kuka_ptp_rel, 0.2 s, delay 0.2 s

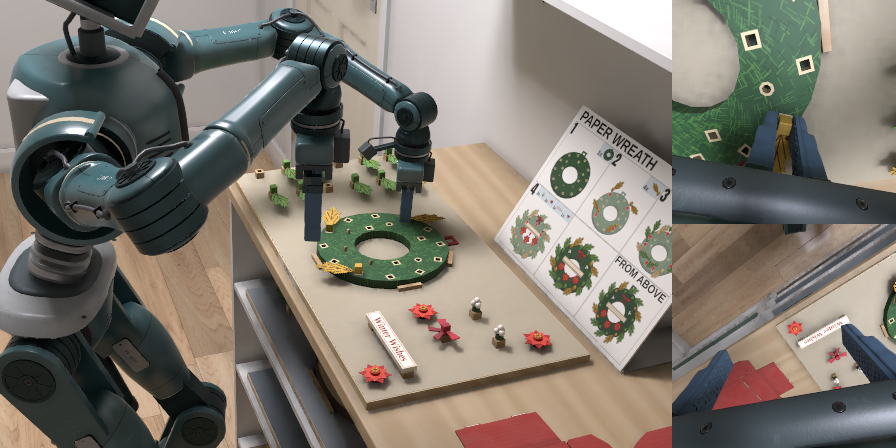R joints 127 57 -97 114 -62 103 -120, 363 -235 1150, 0 0 -100, 0 100 0, 110. L joints 91 39 -106 79 95 -76 35, 534 236 887, -2 0 -100, 8 100 0, 15. Torso joints 397. Base. Camera 373 -1370 1778, 2 87 -50, 100 0 3

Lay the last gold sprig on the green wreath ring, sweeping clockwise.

L: PTP_REL {A1 0.58, A2 0.21, A3 0.29, A4 0.33, A5 0.23, A6 -0.71, A7 0.07}
L: GRIP(22.0)
